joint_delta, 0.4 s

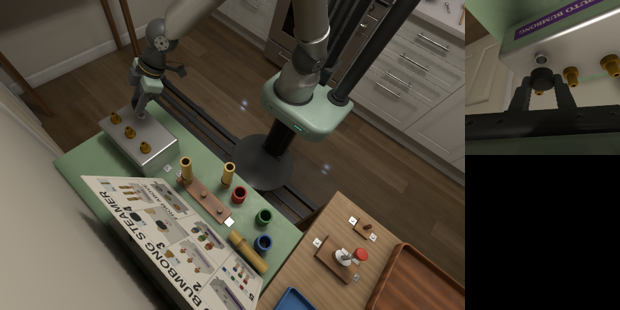R joints 20 22 -8 108 19 22 -23, 565 -254 148, 45 -16 -88, 34 94 0, 33. Torso joints 510. Camera 759 230 713, -42 -26 -87, -68 73 11

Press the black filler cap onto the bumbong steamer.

R502504503502502495497468
